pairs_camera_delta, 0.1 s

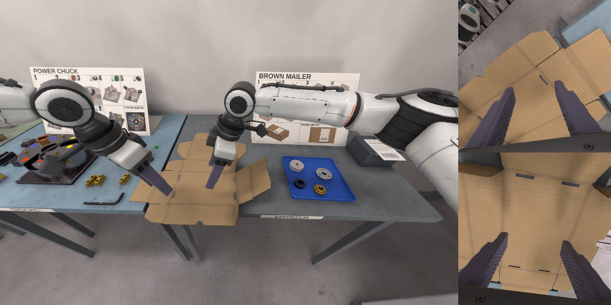R -56 67 490, -32 69 65, -1 68 -73, 80. L -196 91 425, 22 65 73, -84 -26 48, 60. Base. Head -5 43. Camera 454, 0 -73 -68

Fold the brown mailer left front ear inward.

R: position x=-14 y=+16 z=+15 rotation rx=+0.0 ry=-3.4 rz=+3.7 | L: position x=-23 y=+21 z=-8 rotation rx=-4.5 ry=-13.3 rz=-7.7 | base forward=+0 left=+0 turn_left=+0.0
